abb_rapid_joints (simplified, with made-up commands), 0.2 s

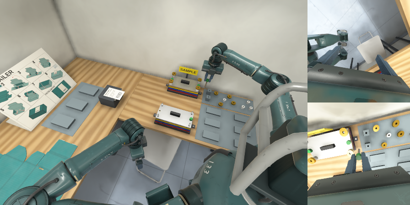R joints 98 41 -94 62 -87 93 -119, 587 -339 1015, 3 -3 -100, -65 -76 0, 17. L joints 118 62 -112 135 -79 83 -26, 320 221 998, 0 0 -100, 100 -10 0, 110. Torso joints 391. Base. Camera 67 263 1654, 58 -26 -77, -39 -92 2
T_ROB_R: MoveAbsJ [98.3,41.3,-94.3,61.9,-87.3,93.1,-118.8], v10, fine, tool0;
T_ROB_R: g_MoveTo 16.8;
T_ROB_L: MoveAbsJ [118.4,61.8,-112.2,134.6,-78.5,83.1,-26.1], v10, fine, tool0;
T_ROB_L: g_MoveTo 110.0;
Set_torso [391.3];
Set_base [0.0,0.0,0.0];

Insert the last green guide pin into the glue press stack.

T_ROB_R: MoveAbsJ [99.7,38.4,-94.5,66.7,-85.7,93.9,-111.1], v300, fine, tool0;
T_ROB_R: g_MoveTo 12.8;
